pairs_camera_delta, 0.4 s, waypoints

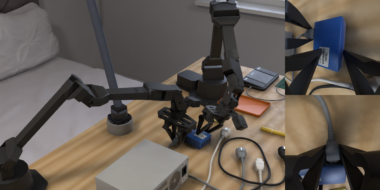R 125 162 1401, 9 84 53, -69 -33 64, 26. L 218 137 1416, -52 79 31, 63 11 77, 45. Camera 817, -3 -89 -46

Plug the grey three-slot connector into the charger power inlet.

R: position x=+4 y=-2 z=+3 rotation rx=+0.0 ry=+0.5 rz=+0.2 grip=-10 | L: position x=+0 y=+0 z=+0 rotation rx=-0.2 ry=+0.3 rz=+0.1 grip=-2
